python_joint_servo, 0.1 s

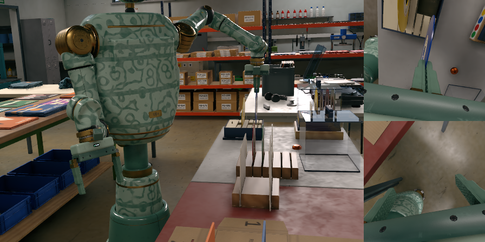R joints 10 -5 31 118 129 136 97, 374 -376 132, 30 0 -96, 0 -100 0, 110. L joints 55 126 -89 105 125 -68 -62, 111 640 250, -1 -2 -100, 82 57 -2, 1. Torso joints 491. Base. Camera 1324 -907 524, -74 65 -21, 67 75 -4
right.servo_j([0.167, -0.096, 0.549, 2.056, 2.257, 2.376, 1.693])
right.gripper.move(0.110)
left.servo_j([0.964, 2.200, -1.552, 1.829, 2.174, -1.193, -1.084])
left.gripper.move(0.001)
torso.move(0.491)
base.move(0.000, 0.000, 0.000)

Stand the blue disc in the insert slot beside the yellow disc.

left.servo_j([1.017, 2.249, -1.642, 1.727, 2.229, -1.207, -1.259])
left.gripper.move(0.000)
